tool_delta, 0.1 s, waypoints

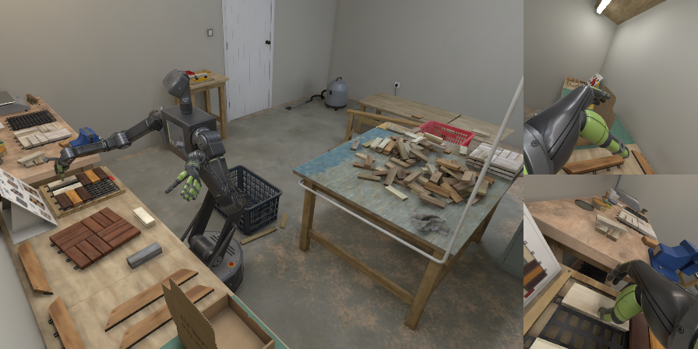R -1165 1054 1628, -25 97 -5, -65 -13 74, 55, tips 15 12 124, 23 82 125, 6 82 125, -10 40 65, -21 40 59. L -308 713 994, -53 35 -77, -70 34 63, 96, tips 15 12 123, 21 -106 124, 4 -106 125, -13 -107 122, -28 -104 102. Base. Camera 1126, 1 54 84, 100 -1 0

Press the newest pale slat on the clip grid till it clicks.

R500517501495494500501t500499500i500500500m500500500r500501499l500500500 L500500500500500500500t500500500i500500500m500500500l500500500 B500500500
